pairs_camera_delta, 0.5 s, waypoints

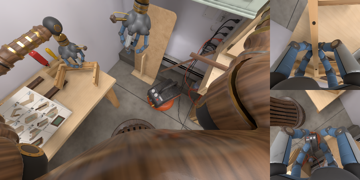R -18 -238 567, -21 48 85, 41 -74 53, 55, tips 0 -37 179, 38 0 179, 0 38 179, -38 0 179. L -428 -195 777, 0 49 87, 73 60 -34, 20, tips 0 21 177, 19 -4 176, 3 -18 177, -19 4 177. Base. Camera 743, 0 -42 -91

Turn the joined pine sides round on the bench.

R: position x=+0 y=+0 z=+0 thumb thumb_x=+0 thumb_y=+0 thumb_z=+0 index index_x=+0 index_y=+0 index_z=+0 middle middle_x=+0 middle_y=+0 middle_z=+0 ring ring_x=+0 ring_y=+0 ring_z=+0 | L: position x=-42 y=+22 z=+0 rotation rx=-0.4 ry=-13.6 rz=-29.9 grip=-15 thumb thumb_x=+2 thumb_y=-18 thumb_z=-11 index index_x=-18 index_y=+17 index_z=-11 middle middle_x=-16 middle_y=+21 middle_z=-13 ring ring_x=+20 ring_y=-17 ring_z=-13 | base forward=+0 left=+0 turn_left=+0.0
